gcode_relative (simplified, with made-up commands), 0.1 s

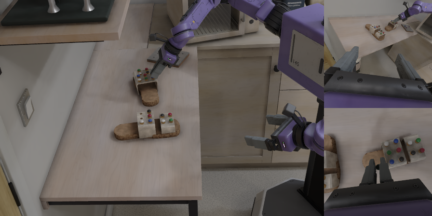R 562 -390 114, 55 -22 -81, -35 -94 1, 14. L 517 248 255, 29 -88 -38, -93 -35 9, 94. Camera 1109 972 1024, -31 -74 -59, -90 43 -7

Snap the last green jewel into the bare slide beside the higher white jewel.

T1 G91 G1 X14.5 Y19.0 Z0.2 A0.1 B0.1 C1.4 S0.0
